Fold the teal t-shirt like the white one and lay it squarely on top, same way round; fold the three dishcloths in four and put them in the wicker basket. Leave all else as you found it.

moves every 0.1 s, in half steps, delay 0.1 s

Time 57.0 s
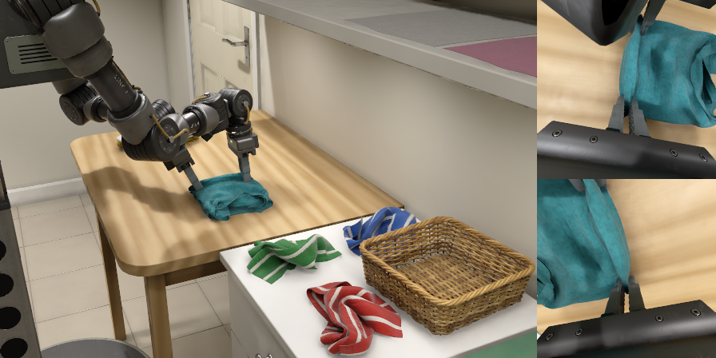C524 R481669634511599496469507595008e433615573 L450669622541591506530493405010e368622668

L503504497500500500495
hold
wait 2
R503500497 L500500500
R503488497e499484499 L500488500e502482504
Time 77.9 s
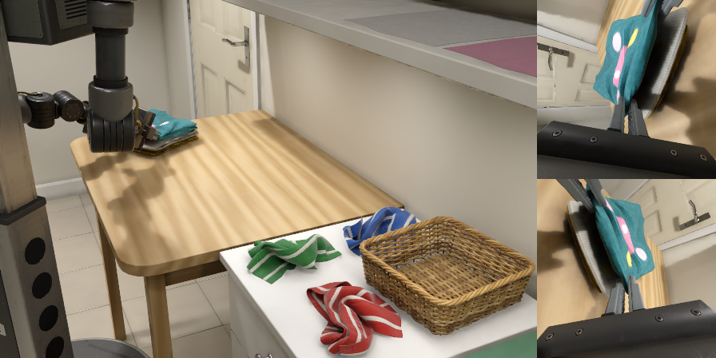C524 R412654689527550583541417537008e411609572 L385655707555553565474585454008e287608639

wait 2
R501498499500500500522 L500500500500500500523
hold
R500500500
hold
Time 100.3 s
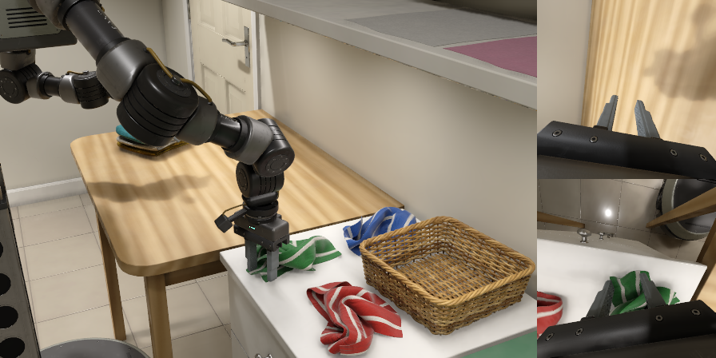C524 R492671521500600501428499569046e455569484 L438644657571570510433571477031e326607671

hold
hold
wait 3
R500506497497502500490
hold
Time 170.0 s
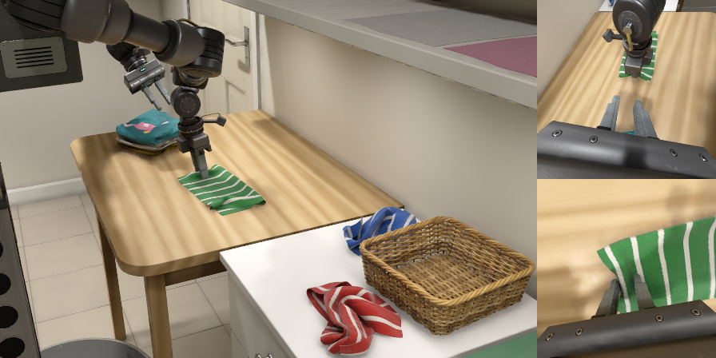C524 R450671647514599502548495413025e460573596 L423629678556572459420532449025e340559747

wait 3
R501502496500500500490
R504502493
hold
hold
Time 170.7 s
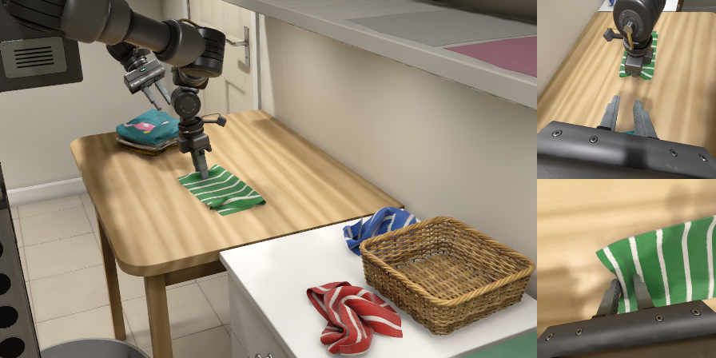C524 R450671646514599502548495413023e461573595 L423629678556572459420532449025e340559747

R500502500500500500497
hold
hold
hold
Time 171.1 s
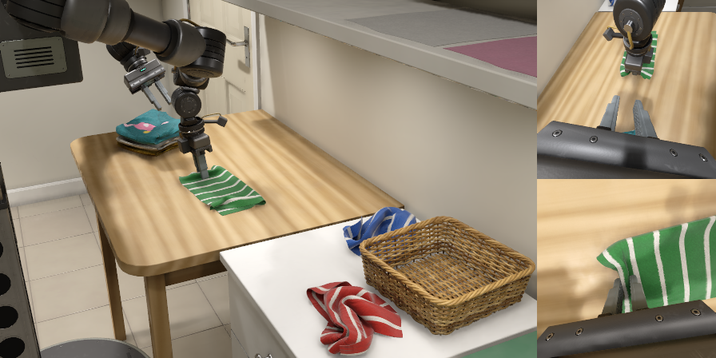C524 R450671646514599502548495413014e461573595 L423629678556572459420532449025e340559747

hold
R501502496501500501493
R504502493501500501493
R504502493500500500494
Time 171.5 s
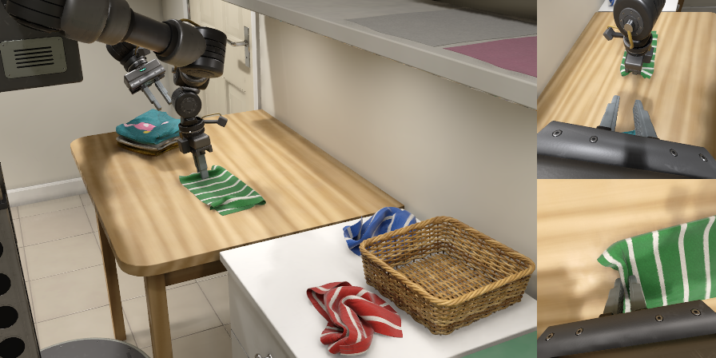C524 R451671646514599502548495412011e461573595 L423629678556572459420532449025e340559747

R501502496500500500494
R499502499500500500495
hold
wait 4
R501494496503500500500
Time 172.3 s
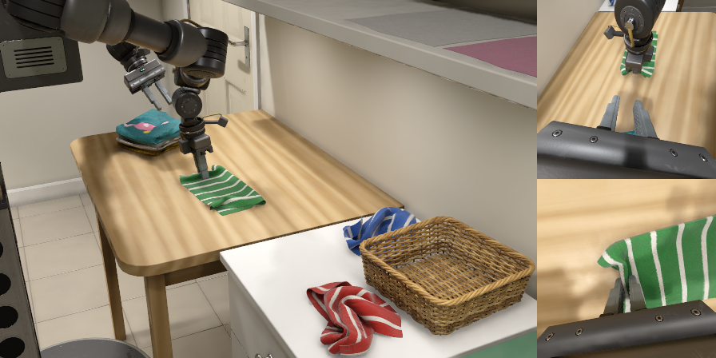C524 R451671645514599502548495412011e462573594 L423629678556572459420532449025e340559747

R503482494506500503500
R505470491507500504500
R508462486509500505500
R511458480512498505500
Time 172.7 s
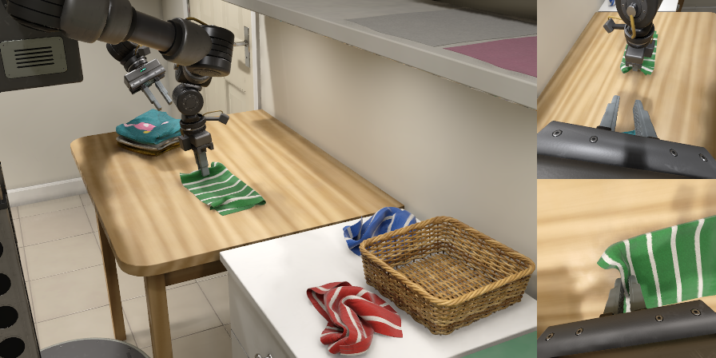C524 R452667644513599506548499412010e466572591 L423629678556572459420532449025e340559747

R512456478513498507500
R515458475514498505500
R519458471514500505500
R519464468517500505500
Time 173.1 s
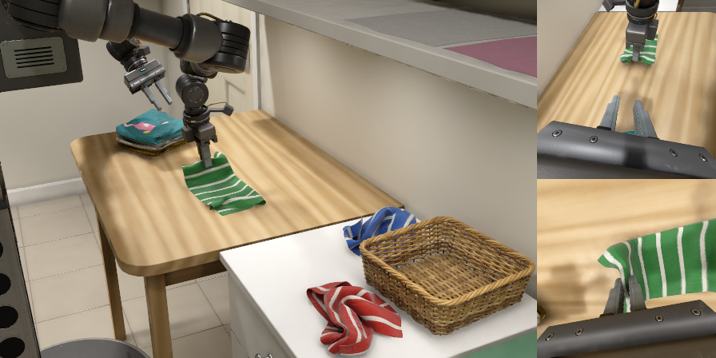C524 R454658639509598515549509413010e475568581 L423629678556572459420532449025e340559747

R519470465517498505500
R521476462519498506500
R523480461519498506500
R523484458520498508500
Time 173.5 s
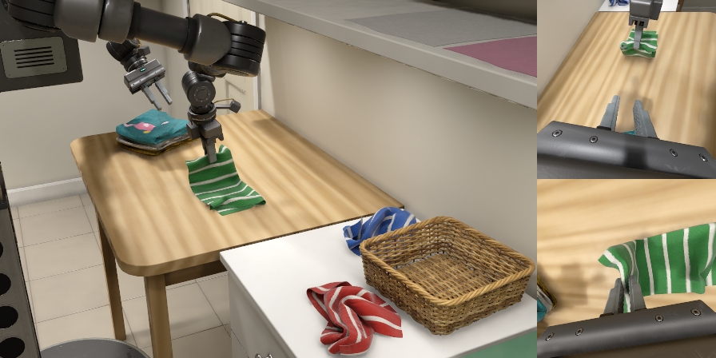C524 R459652632505596527549521415010e483565565 L423629678556572459420532449025e340559747

R523486458520498508500e520498396
R525490458520498508500
R525496458520498508500
R524502457520500508500
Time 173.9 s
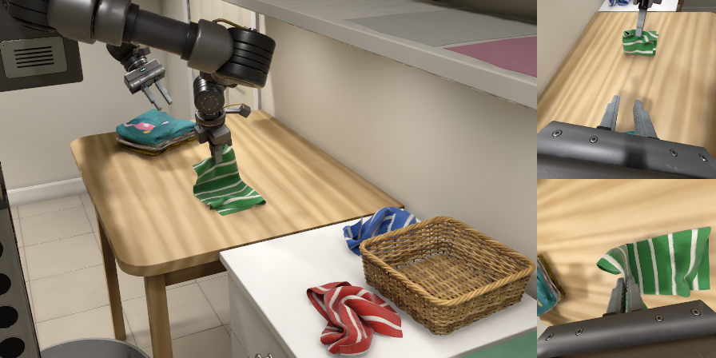C524 R463650624500592540549535420005e487565544 L423629678556572459420532449025e340559747

R522508455520500508500
R523514458521498506490
R521518460521498506500
R521520460520498508500
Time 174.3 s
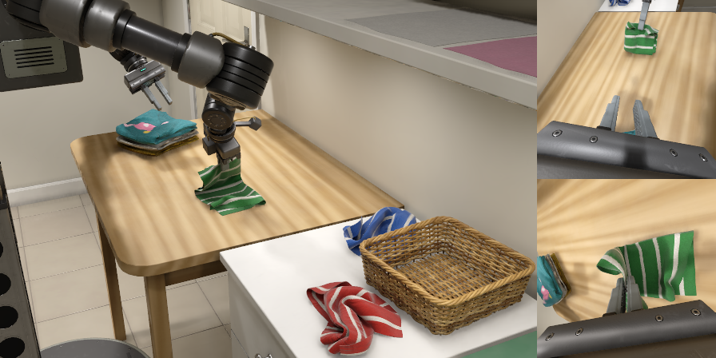C524 R468652615496585552548548426005e485569524 L423629678556572459420532449025e340559747

R520520464519498506500
R520524467516500507500
R516528471516500507500
R513526477513498507500
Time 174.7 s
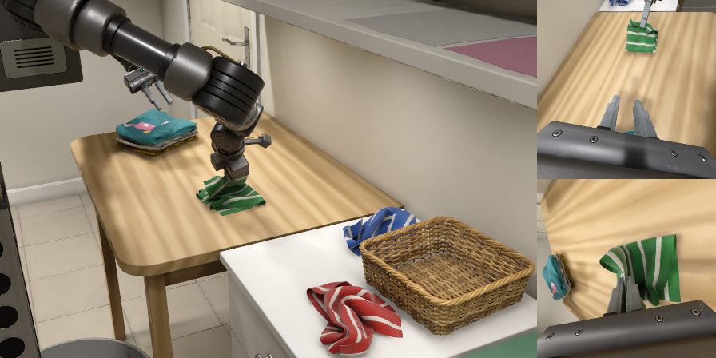C524 R472656608491578562546558433004e480572510 L423629678556572459420532449025e340559747

R508520483509498505500
R505510491
R500504497
hold
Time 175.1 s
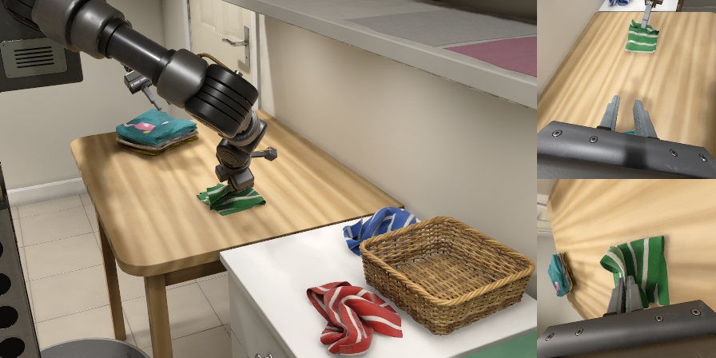C524 R474659605489574566545563436004e478575506 L423629678556572459420532449025e340559747

hold
hold
hold
R503514494503500503500
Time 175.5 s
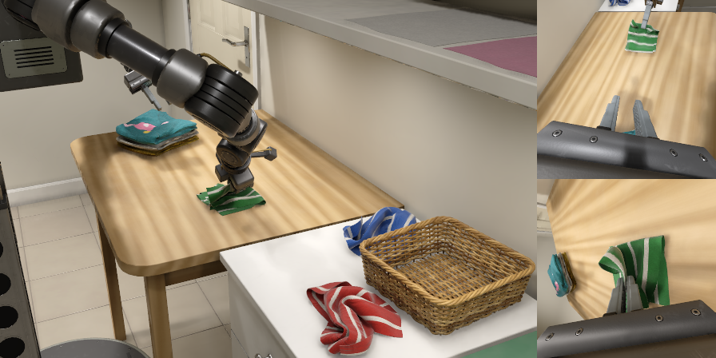C524 R473659605489574566545563436004e478575506 L423629678556572459420532449025e340559747

R508526488503498506500
R509536484503498506500
R509534484503498506500
R505522488
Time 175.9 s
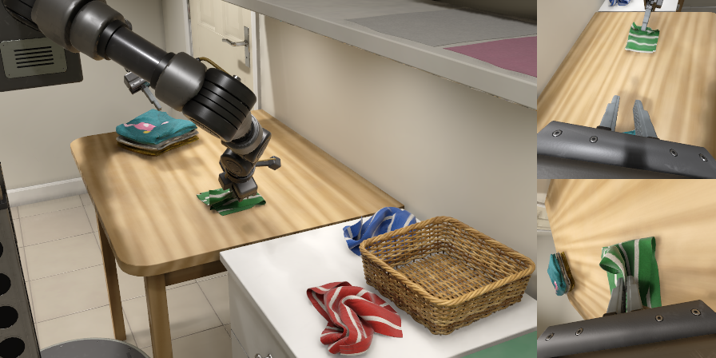C524 R475665603486573567543565438004e477577506 L423629678556572459420532449025e340559747

hold
hold
R500498500499500501526
R500496500
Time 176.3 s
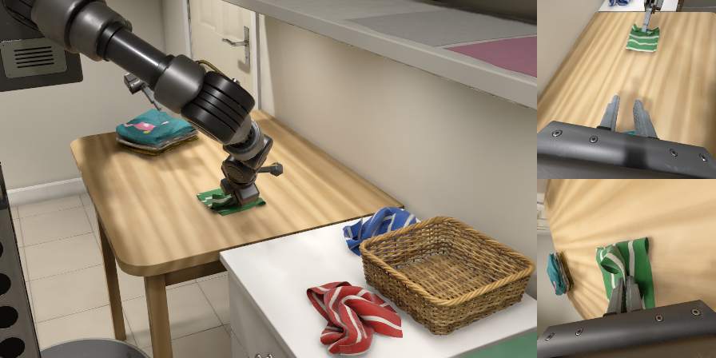C524 R475666602485572567543566438004e476578506 L423629678556572459420532449025e340559747

R501494501
R500494500
R500494500
hold
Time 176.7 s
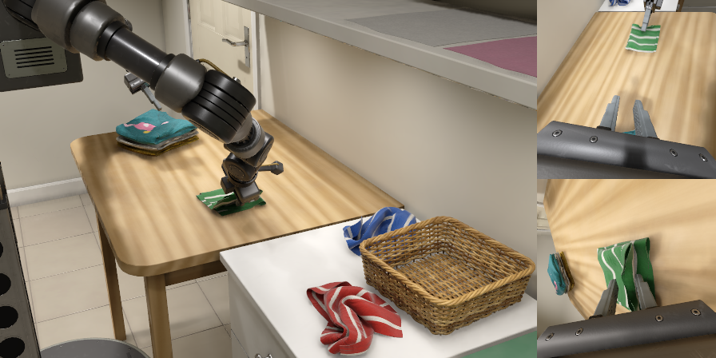C524 R475665602484573567542566438030e476577506 L423629678556572459420532449025e340559747

hold
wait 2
R500498497
R507498487
R513498474
